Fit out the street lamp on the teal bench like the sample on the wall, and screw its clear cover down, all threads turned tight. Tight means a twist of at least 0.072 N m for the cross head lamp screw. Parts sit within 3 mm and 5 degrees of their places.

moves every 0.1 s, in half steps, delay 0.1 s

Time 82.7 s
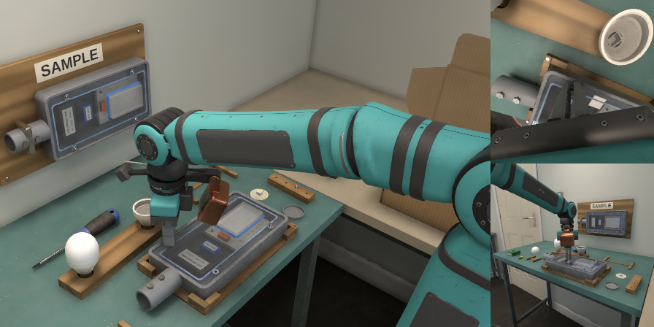C533 R473675445500600500522500598008

hold
hold
hold
hold
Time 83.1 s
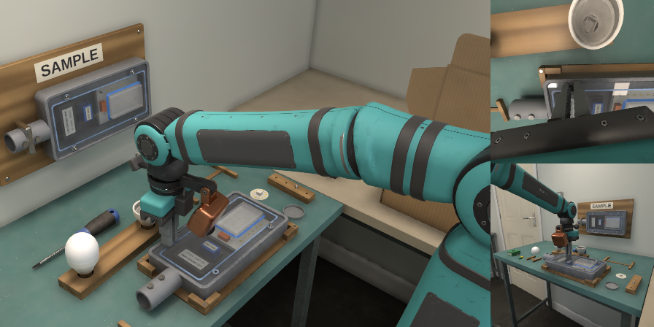C533 R473675445500600500545500589008

R499498498500500500510
hold
hold
R502498499
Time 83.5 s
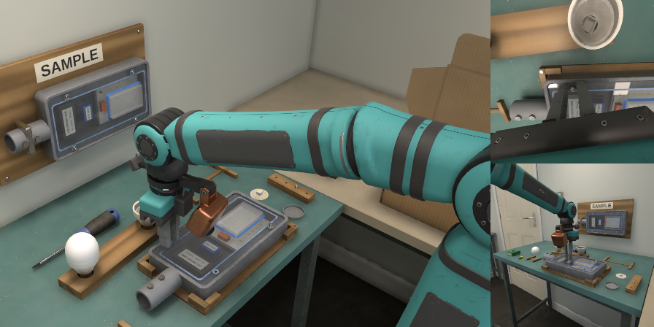C533 R472675445500600500546500589018

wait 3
R502496499500498500500
R505486502500496500500
R513470507500490500500
R534446528500468500500
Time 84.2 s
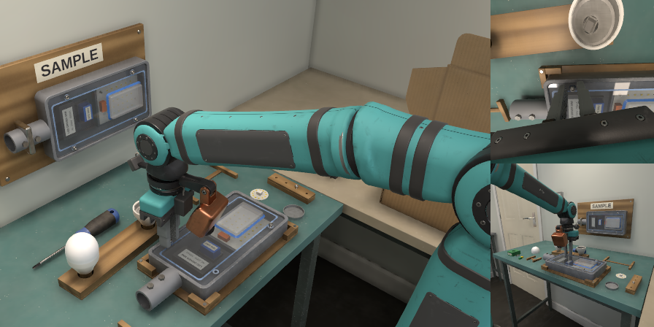C533 R472674445500600500545500589018

R559428549500442500500
R584432572500418500500
R601448586500402500500
R611468595500392500500
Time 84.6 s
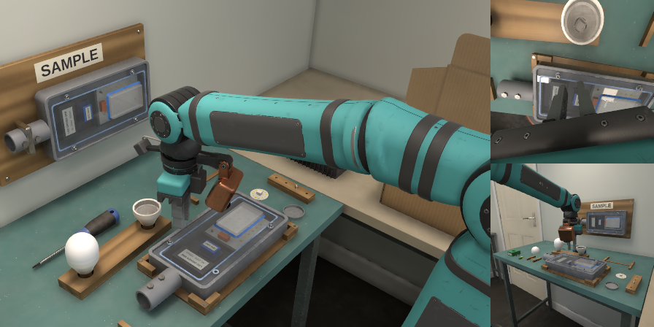C533 R482664453500600500515500599018

R614484597500388500500
R615492598502388500500
R617498599502388498500
R618498598503386499500
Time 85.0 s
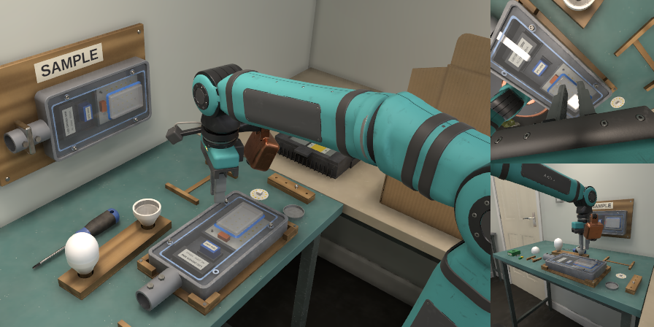C533 R497661466499600499463501593018

R616498598503386499500
R614500598501386498500
R614506597501388499500
R613516596502386499500
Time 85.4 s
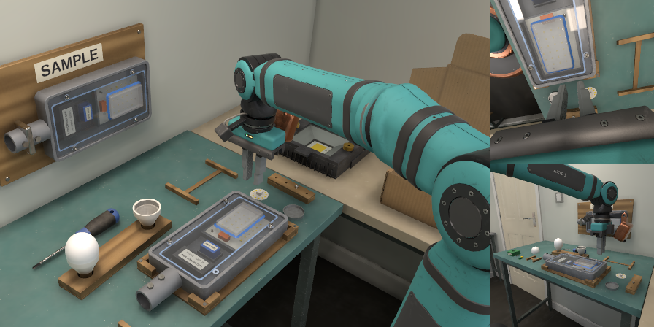C533 R517661484499600499412500548018

R610532593502388499500
R603556588502394499500
R587572574502410500500
R563570552502436498500
